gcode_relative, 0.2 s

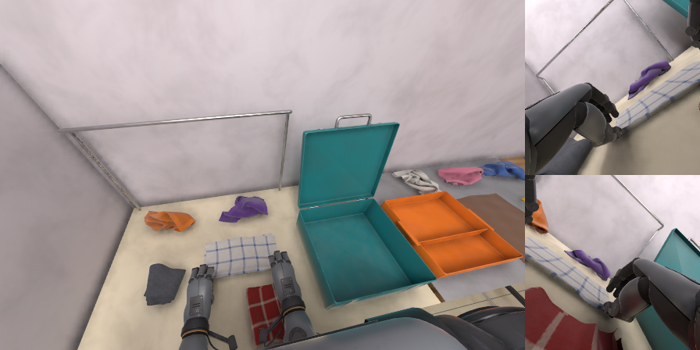R 327 -90 37, 63 0 -78, 78 0 63, 18, tips 16 30 124, 25 64 124, 6 64 124, -14 64 121. L 326 127 37, 63 1 -78, -78 0 -63, 18, tips 16 -30 124, 25 -64 125, 6 -64 125, -14 -65 121. Base. Head -10 45. Camera 130 -14 682, 70 -12 -71, -17 -98 0

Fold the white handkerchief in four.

T1 G91 G1 X-6.4 Y0.2 Z1.8 A0.1 B0.4 C0.0 S18.5
T1 M100 (index) 0.2 0.9 0.0
T1 M100 (middle) 0.0 0.9 0.0
T1 M100 (ring) -0.2 0.9 0.0
T2 G91 G1 X-5.7 Y-0.9 Z1.8 A0.1 B0.7 C0.0 S17.7
